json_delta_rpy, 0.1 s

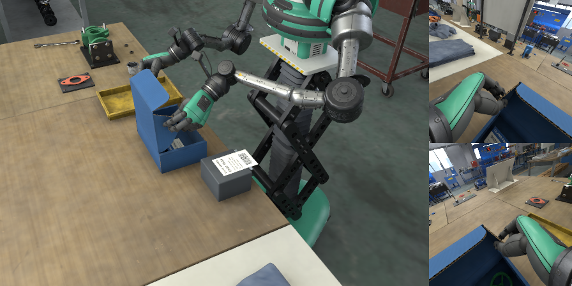R 541 -92 181, 62 43 -65, 56 -83 -2, 0, tips 17 41 124, 16 55 126, 7 45 62, -10 43 55, -22 42 51. L 545 145 181, 61 -43 -66, -57 -82 1, 0, tips 18 -38 124, 24 -54 126, 5 -50 125, -10 -43 56, -22 -41 51. Base. Camera 884 1063 893, -36 -69 -63, -89 46 0

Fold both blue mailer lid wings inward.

{"right": {"position": {"x": -2.0, "y": 3.0, "z": 0.1}, "rotation": {"roll": 0.0, "pitch": -0.2, "yaw": -0.1}, "thumb": {"thumb_x": -2.5, "thumb_y": -7.2, "thumb_z": 2.6}, "index": {"index_x": -2.1, "index_y": 9.3, "index_z": 3.8}}, "left": {"position": {"x": -2.2, "y": -2.3, "z": -0.8}, "rotation": {"roll": 0.1, "pitch": -0.1, "yaw": 0.0}, "thumb": {"thumb_x": 1.4, "thumb_y": 8.0, "thumb_z": 3.0}, "index": {"index_x": 1.7, "index_y": -5.6, "index_z": 2.1}, "middle": {"middle_x": 0.1, "middle_y": -3.1, "middle_z": 1.9}}}
